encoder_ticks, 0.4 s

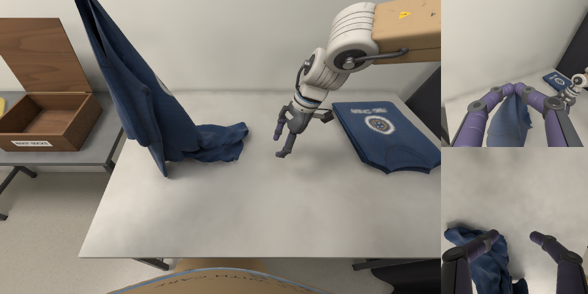R joints 116 19 -126 92 -52 25 -10, 436 -168 146, 0 15 -99, -100 8 1, 44, tips 0 -31 146, 0 30 146. L joints 153 70 -111 126 -40 5 -130, 444 225 510, 75 -59 -30, -55 -81 22, 0, tips 0 8 148, 0 -7 148. Torso joints 504. Base. Head 0 52. Camera 96 1 567, 62 0 -79, 0 -100 0
3368,2262,613,3097,1454,2327,1931,44,0,-31,146,0,30,146,3784,2845,783,3482,1592,2110,568,0,0,8,148,0,-7,148,504,0,0,2048,2048,2636

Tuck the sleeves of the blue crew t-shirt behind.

3271,2208,622,2961,1529,2340,1874,45,0,-31,146,0,31,146,3784,2846,783,3483,1593,2109,568,0,0,-27,125,0,39,111,504,0,0,2048,2048,2636
